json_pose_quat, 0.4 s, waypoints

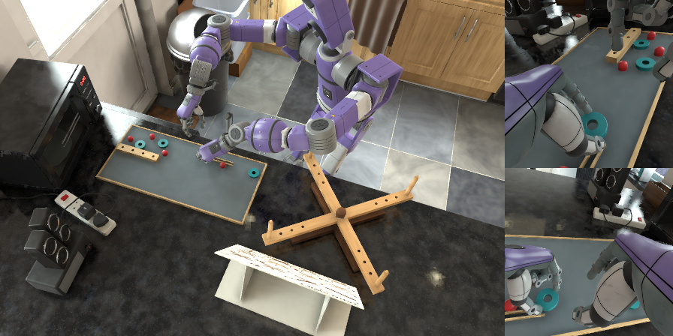R 589 -163 136, -1 31 -95, 100 4 0, 29, tips 15 17 124, 15 77 125, 6 44 74, -10 40 66. L 596 -99 47, -6 -39 -92, -99 16 -1, 22, tips 15 -20 124, 15 -71 125, 7 -44 63, -10 -42 56. Base. Camera 1072 738 1345, -37 -43 -82, -77 64 1
{"right": {"position": [0.589, -0.163, 0.136], "rotation": [0.113, -0.686, -0.711, -0.109], "gripper": 0.029, "thumb": [0.015, 0.017, 0.124], "index": [0.015, 0.077, 0.125], "middle": [0.006, 0.044, 0.074], "ring": [-0.010, 0.040, 0.066]}, "left": {"position": [0.596, -0.099, 0.047], "rotation": [0.150, 0.635, -0.746, 0.132], "gripper": 0.022, "thumb": [0.015, -0.020, 0.124], "index": [0.015, -0.071, 0.125], "middle": [0.007, -0.044, 0.063], "ring": [-0.010, -0.042, 0.056]}, "base": [0.000, 0.000, 0.000]}

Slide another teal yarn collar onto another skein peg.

{"right": {"position": [0.558, -0.088, 0.111], "rotation": [0.131, -0.666, -0.724, -0.120], "gripper": 0.032, "thumb": [0.016, 0.014, 0.124], "index": [0.015, 0.079, 0.125], "middle": [0.006, 0.043, 0.074]}, "left": {"position": [0.581, -0.006, 0.074], "rotation": [0.111, 0.639, -0.755, 0.094], "gripper": 0.007, "thumb": [0.016, -0.034, 0.121], "index": [0.017, -0.057, 0.122], "middle": [0.007, -0.045, 0.063]}}
